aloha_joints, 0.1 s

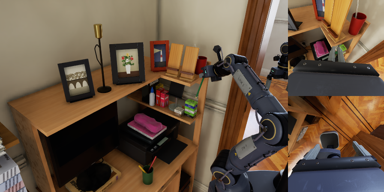R joints -12 12 10 73 -21 102 19, 420 -202 505, 0 0 -100, 0 -100 0, 110. L joints 44 -37 45 100 -9 52 13, 390 231 617, 80 25 -55, 25 -97 -6, 6. Torso joints 547. Camera -558 597 1034, 88 -7 -48, -9 -100 -1
[0.763, -0.649, 0.786, 1.738, -0.165, 0.904, 0.225, 0.05, -0.215, 0.215, 0.171, 1.271, -0.366, 1.783, 0.329, 1.00, 0.547]

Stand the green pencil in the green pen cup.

[0.720, -0.654, 0.671, 1.849, -0.169, 0.872, 0.197, 0.00, -0.215, 0.214, 0.171, 1.272, -0.367, 1.782, 0.329, 1.00, 0.547]
